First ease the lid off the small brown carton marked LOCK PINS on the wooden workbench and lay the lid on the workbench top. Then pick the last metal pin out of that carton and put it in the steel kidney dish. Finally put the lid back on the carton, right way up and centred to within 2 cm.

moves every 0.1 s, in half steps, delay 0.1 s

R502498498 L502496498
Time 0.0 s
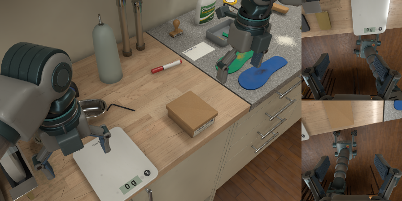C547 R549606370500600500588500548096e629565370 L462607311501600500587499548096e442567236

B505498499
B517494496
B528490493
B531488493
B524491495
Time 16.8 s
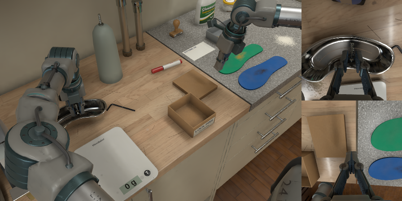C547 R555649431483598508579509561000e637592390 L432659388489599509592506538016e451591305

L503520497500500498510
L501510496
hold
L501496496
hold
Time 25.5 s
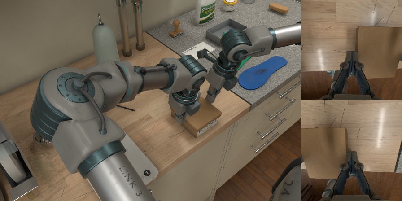C547 R542655397483598509579508561000e631590390 L515655375496598519580492559000e466571313

R508492502 L492494490
R512470503 L487472487
R516444502500500500540e514474493 L488444481500500500540
R535426498500500500540 L488424461500500502540
R555418492500500500540 L488416442500500500540
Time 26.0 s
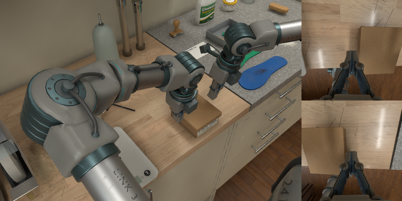C547 R546647398482598508579509561003e637586388 L513647372497598519580491559002e463566306

R564420490500500500540 L488422434500500500540e476460441
R560430489500500498540 L490432436500500502540e482464445
R545450492500500498540 L492450451498500500540e487478458
R530468494500500498532 L493468468498500500533
R515482497 L493482484
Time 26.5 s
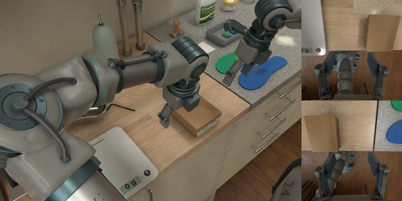C547 R560630396482598509579509561082e649582384 L511630358497598520581491559082e458558294

L497492493
hold
hold
R498498498
hold
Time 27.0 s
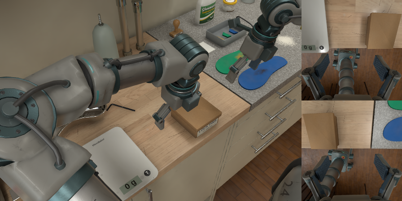C547 R562628396483598509579509561096e651582383 L511628357497598519581491559096e457557292

L499498496
L497498495
hold
L498498498
hold
hold
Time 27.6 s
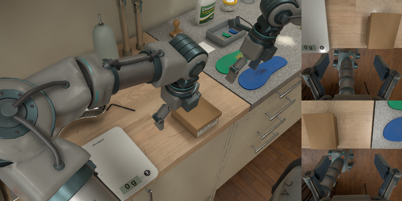C547 R562629396483598509579508561096e651582383 L510628356497598519581491559096e457557292

hold
hold
hold
hold
hold
